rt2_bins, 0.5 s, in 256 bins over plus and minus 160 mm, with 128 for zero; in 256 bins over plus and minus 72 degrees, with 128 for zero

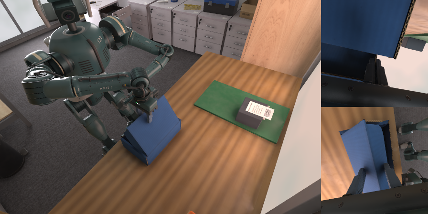R 515 -98 1002, -4 0 -100, -100 3 4, 44. L 510 38 938, 99 -4 -12, 4 100 0, 2. Base. Camera 881 -428 1587, -43 52 -74, 81 59 -6

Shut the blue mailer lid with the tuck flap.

0 128 128 128 128 128 128 160 100 132 131 128 128 128 219 128 128 128
